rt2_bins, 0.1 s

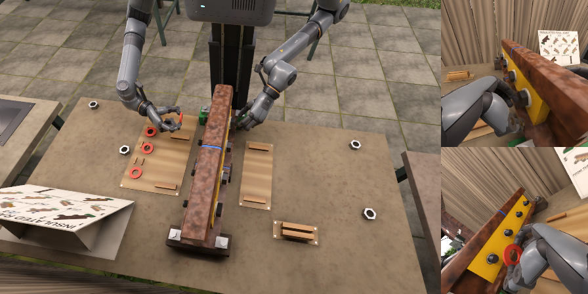R 339 -139 113, -26 95 -16, 96 25 -8, 25, tips 17 18 108, 26 74 108, 6 45 63, -14 43 56. L 306 83 113, 0 -61 -79, -100 0 -1, 34, tips 16 -21 123, 26 -72 124, 6 -72 125, -13 -40 66. Base. Camera 840 87 795, -51 -8 -86, -15 99 0

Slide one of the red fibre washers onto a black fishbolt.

0 126 135 128 136 135 121 229 128 128 128 128 128 128 128 128 128 128 128 128 128 128 128 128 128 128 159 128 128 128 128 128 128 128 128 128 128 128 128 128 128 128
